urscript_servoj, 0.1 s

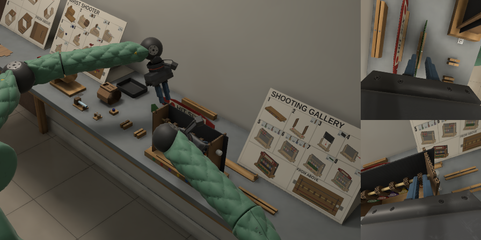R joints 90 46 -79 124 -140 94 82, 786 -159 162, 82 -14 -56, -17 -99 0, 11. L joints 98 34 -90 69 -67 84 -59, 973 188 103, -2 -37 -93, -100 5 0, 24. Torso joints 462. Base. Camera -215 -821 1124, 64 50 -58, 64 -77 4
servoj([1.5795, 0.8018, -1.3826, 2.1690, -2.4480, 1.6341, 1.4241]) # right
rq_move(229) # right
servoj([1.7025, 0.5971, -1.5782, 1.1957, -1.1744, 1.4612, -1.0259]) # left
rq_move(200) # left
set_torso([0.462])
set_base([0.000, 0.000, 0.0000])

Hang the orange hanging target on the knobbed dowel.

servoj([1.5773, 0.8028, -1.3832, 2.1691, -2.4494, 1.6327, 1.4242]) # right
rq_move(194) # right
set_base([0.000, 0.000, 0.0001])
